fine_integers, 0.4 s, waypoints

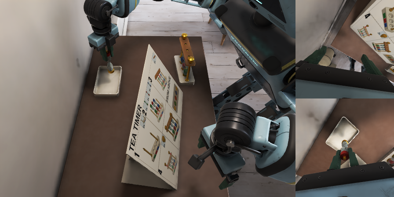R 657 -210 173, 0 -1 -100, -85 -52 1, 23. L 494 337 207, 0 0 -100, 0 -100 0, 110. Base. Camera 726 493 809, -19 -56 -80, -94 33 -1
65702,-21047,17288,27340,-15334,-19,2305,49421,33735,20745,31414,13,-8,11000,0,0,0

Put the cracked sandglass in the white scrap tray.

65823,-21176,11262,27353,-15345,-23,1876,49342,33655,20800,31428,13,-4,11000,-44,-28,-1
